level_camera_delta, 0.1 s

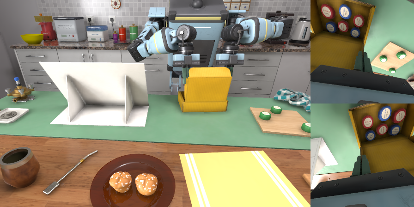R 141 288 814, 2 97 -23, 100 -1 5, 2. L 337 287 821, 0 98 -22, 100 0 2, 2. Base. Camera 442, 0 44 90, 100 0 0

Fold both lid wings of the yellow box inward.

R502503512488511499502 L497503511486489499502 B500500500
